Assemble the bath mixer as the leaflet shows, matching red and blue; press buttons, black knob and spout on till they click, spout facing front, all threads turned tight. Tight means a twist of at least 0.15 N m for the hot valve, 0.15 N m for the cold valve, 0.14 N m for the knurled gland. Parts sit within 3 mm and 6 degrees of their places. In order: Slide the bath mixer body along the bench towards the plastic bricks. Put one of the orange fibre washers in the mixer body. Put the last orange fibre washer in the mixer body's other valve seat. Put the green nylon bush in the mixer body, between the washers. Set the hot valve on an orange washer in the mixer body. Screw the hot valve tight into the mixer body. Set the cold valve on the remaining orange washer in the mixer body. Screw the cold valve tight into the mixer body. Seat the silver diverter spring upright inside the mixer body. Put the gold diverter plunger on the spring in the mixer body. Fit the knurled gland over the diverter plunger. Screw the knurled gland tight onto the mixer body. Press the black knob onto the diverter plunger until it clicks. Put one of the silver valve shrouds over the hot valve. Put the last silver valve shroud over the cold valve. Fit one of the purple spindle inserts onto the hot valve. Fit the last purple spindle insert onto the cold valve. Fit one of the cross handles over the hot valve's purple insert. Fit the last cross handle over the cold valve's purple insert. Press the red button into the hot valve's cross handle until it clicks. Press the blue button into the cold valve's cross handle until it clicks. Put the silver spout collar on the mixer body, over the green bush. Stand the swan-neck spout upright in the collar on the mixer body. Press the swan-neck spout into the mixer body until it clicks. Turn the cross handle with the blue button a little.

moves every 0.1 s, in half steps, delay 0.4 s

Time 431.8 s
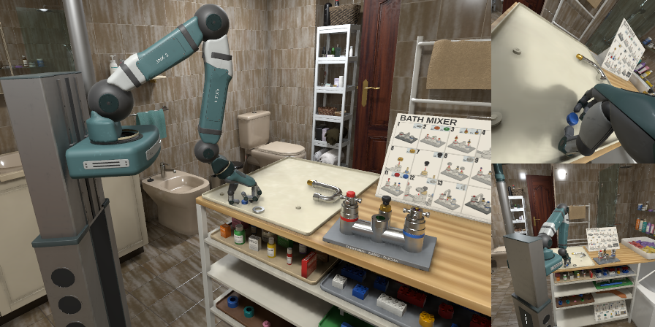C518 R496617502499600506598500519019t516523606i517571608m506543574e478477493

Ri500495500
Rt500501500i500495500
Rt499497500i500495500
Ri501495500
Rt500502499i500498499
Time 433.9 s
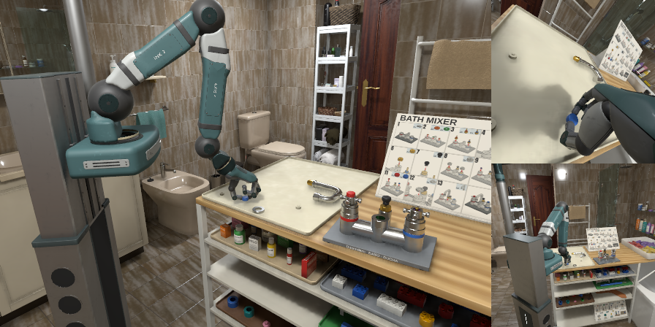C518 R497613501499600506599500517007t518530606i518562608m507544564e475472491

R583450436500518500500t500505497
R585452436500516500500i502491495
R585454436500516500500
R585456434500514500500t500506497
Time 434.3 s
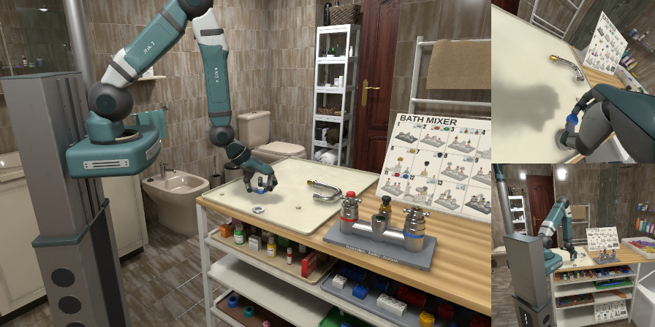C518 R512603491500600506600500504007t518530607i518562608m506545563e468463481

R585458434498514500500i501490495
R587464434498512500500
R589470434500512498500
R589476432500512498500
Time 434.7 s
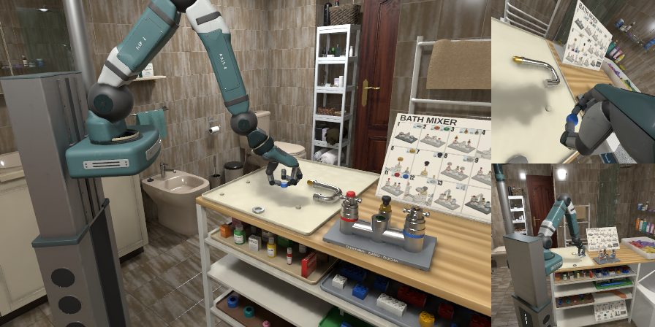C518 R529593479500600506600501492007t518531607i518562608m506545563e465460474

R589480432500510500500t499506496
R589484430498510500500
R591490431498510498500
R591494433500510498500
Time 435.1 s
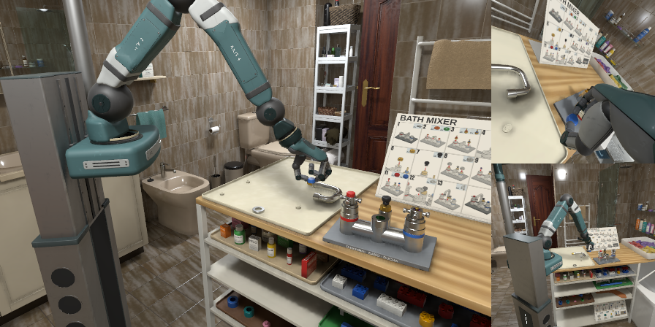C518 R547585466500600506598501483007t518530607i518562608m506545563e466461469

R591498433500508498500
R591500433498508498500
R591500433498508498500
R589500432500506498500
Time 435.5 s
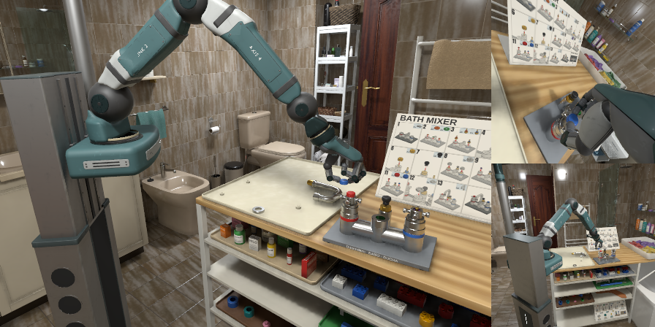C518 R566582452501600506597501475007t518531607i518562608m506545563e473469463

R589502434500506498500
R571510449500504498500
R543522468
R517522488
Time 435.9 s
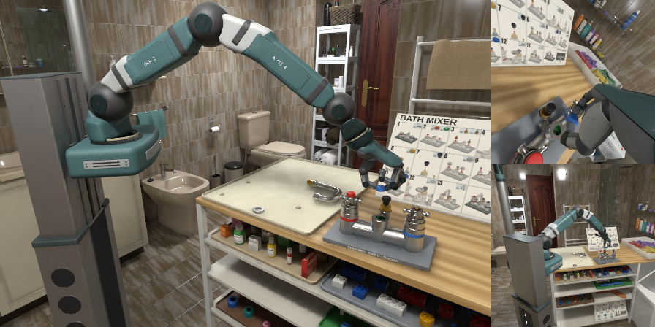C518 R585581438501600506595501470007t518531607i518562608m506545563e482483457

R504512496
R500502500500500498500
R500500500
R500500500500500498500
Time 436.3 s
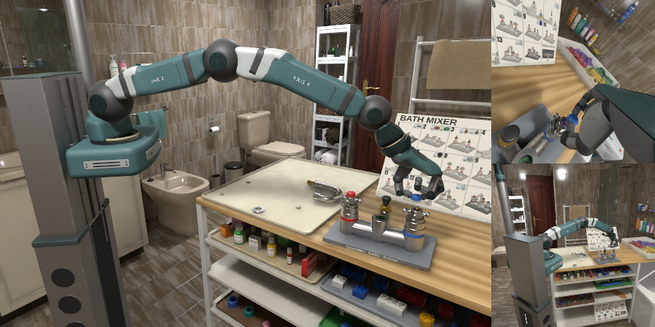C518 R599583428501600506594501467007t518531607i518562608m506545563e489503452

hold
hold
hold
R502508500
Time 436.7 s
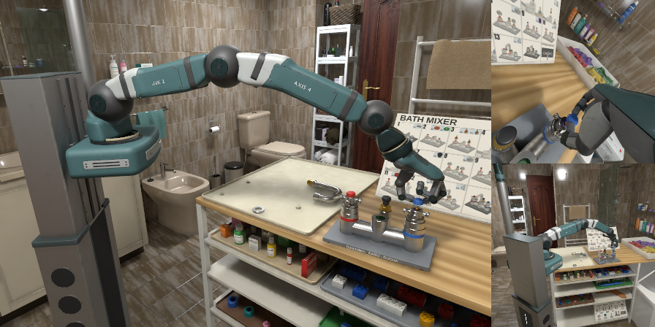C518 R600585427501600506594501466007t518531607i518562608m506545563e489504452

R502516502
R500518502
R500514500
R498510500
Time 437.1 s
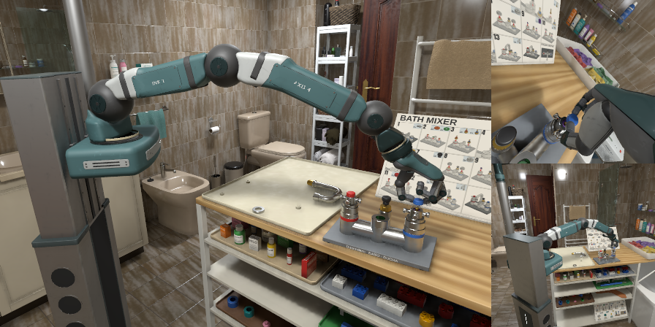C518 R600585427502600506594500466007t518531607i518562608m506545563e489504452

hold
R500506500
hold
hold
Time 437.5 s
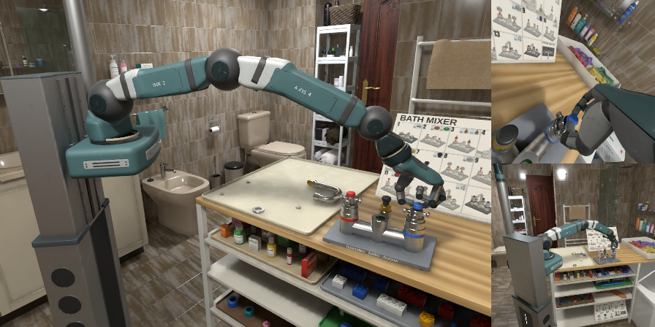C518 R600588427502600506594500466007t518531606i518562608m506545563e490506452

R496504498
hold
R498504496
R500500496
R500500496500500500500
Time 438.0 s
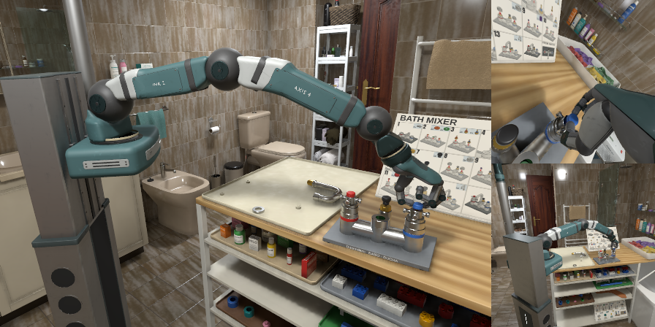C518 R600588427502600506594500466007t518531606i518562608m506545563e490506452

hold
hold
R500504498
R500508500
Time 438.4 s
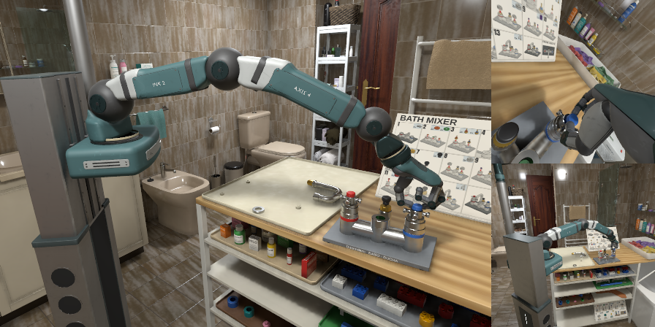C518 R599588427502600505594500466007t518531606i518562608m506545563e490506452

R500512500
R500516500t498506497i502490495
hold
hold
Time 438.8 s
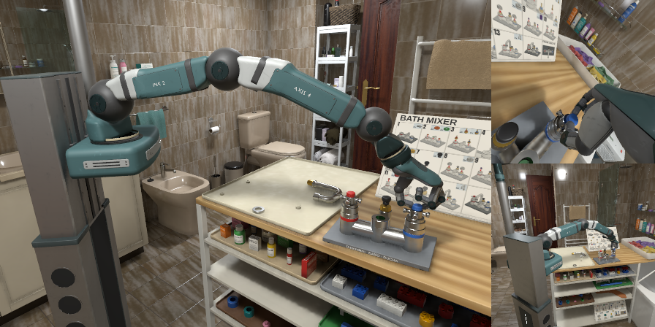C518 R599589427502600505594500466007t518531606i518561608m506545563e490506452

R500502498
R500492498
R500490498
hold
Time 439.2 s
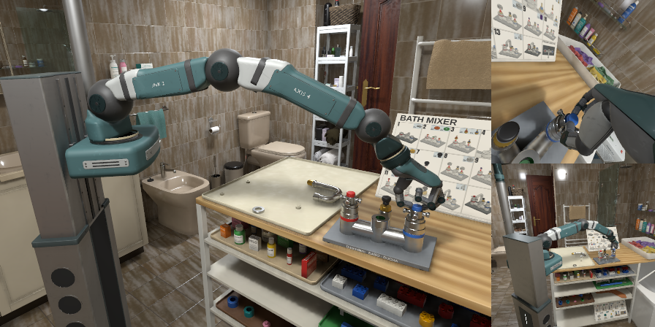C518 R599589427503600505594499466007t518531606i518562608m506545563e490507452

hold
hold
Rt499503498i501495497
Rt500500499i500499500
